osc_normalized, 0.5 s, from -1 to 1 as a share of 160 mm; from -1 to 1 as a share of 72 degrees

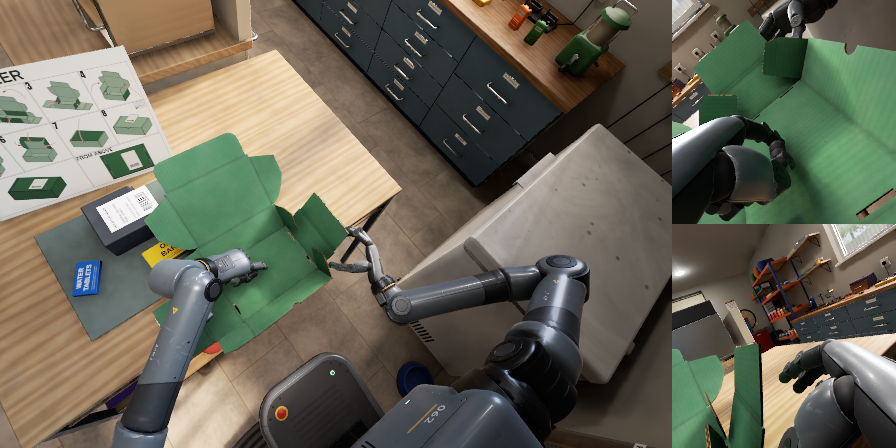R 454 -218 858, 79 50 -35, 59 -77 23, 82, tips 17 -3 123, 28 96 125, 6 96 125, -17 96 121. L 534 31 807, 0 -8 -100, -5 100 -8, 0, tips 35 -77 94, 29 -110 121, 6 -40 64, -13 -38 59. Base. Camera 310 90 1645, 23 -38 -89, -57 -80 20

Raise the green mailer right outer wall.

[0.152, 0.081, 0.067, -0.176, -0.041, -0.111, -0.66, 0.000, 0.012, 0.000, 0.001, -0.011, 0.000, 0.000, -0.012, 0.000, 0.000, -0.007, 0.000, 0.000, 0.000, 0.000, 0.000, 0.000, 0.000, 1.00, 0.000, 0.000, 0.000, 0.000, -0.008, 0.002, 0.000, 0.000, 0.000, 0.000, 0.000, 0.000, 0.000, 0.000, 0.000]
